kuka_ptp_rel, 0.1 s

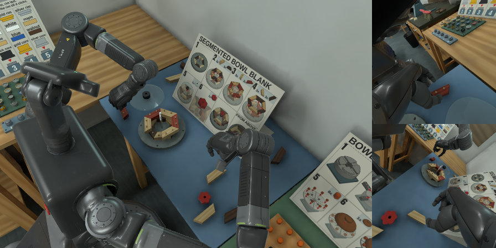R joints 102 62 -80 106 123 -77 -46, 421 -203 127, 0 0 -100, -3 100 0, 22, tips 15 22 124, 15 73 125, 6 44 74, -10 40 66, -21 39 59. L joints 121 45 -112 120 126 -108 -113, 305 252 75, 8 27 -96, 98 -19 2, 22, tips 15 -21 124, 15 -72 125, 6 -44 74, -10 -40 66, -21 -39 60. Torso joints 208. Base. Camera 59 -530 931, 36 50 -79, 80 -59 -1

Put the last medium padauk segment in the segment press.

R: GRIP(21.6)
L: PTP_REL {A1 -0.83, A2 0.08, A3 -0.23, A4 0.33, A5 -0.87, A6 0.60, A7 0.18}
L: GRIP(21.5)
